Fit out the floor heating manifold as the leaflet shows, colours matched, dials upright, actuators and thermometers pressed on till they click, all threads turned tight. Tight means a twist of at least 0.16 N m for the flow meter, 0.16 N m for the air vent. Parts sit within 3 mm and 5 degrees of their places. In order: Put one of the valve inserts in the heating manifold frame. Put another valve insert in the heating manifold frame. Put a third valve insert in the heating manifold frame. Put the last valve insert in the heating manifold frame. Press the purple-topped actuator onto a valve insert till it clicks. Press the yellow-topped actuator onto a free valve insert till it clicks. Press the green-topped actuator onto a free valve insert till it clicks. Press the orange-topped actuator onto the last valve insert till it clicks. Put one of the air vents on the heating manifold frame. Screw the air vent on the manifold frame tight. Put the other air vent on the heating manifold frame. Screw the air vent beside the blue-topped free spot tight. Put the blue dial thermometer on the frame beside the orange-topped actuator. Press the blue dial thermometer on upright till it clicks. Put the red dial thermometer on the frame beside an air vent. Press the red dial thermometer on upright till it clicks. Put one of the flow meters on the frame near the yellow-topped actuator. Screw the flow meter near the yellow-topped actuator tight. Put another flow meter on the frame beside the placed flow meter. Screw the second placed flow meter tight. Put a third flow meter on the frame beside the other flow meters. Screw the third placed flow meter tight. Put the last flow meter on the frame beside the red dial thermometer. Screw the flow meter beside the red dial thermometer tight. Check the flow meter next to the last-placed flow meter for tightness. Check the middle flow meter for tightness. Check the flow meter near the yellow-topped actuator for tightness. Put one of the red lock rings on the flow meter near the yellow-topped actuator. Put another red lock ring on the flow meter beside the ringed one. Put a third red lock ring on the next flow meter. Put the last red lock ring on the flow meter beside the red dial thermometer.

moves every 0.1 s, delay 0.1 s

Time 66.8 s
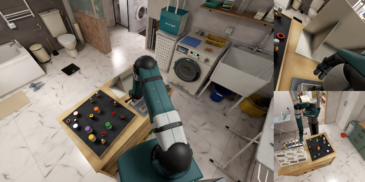C552 R482723403500600500466500594027t515526625i524568625m506568625e505586351 E482552

R444502480500488500500
R444502480500488500500
R444502480500488500500
R444502480500489500500
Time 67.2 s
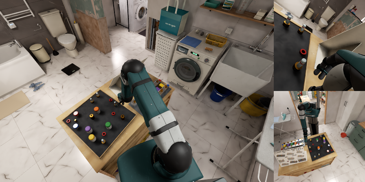C552 R460723395500600501450500587027t515526625i524568625m506568625e492588346 E482552

R445502480500489500500
R445502480500489501500
R445502480500489500500
R445501480500490500500
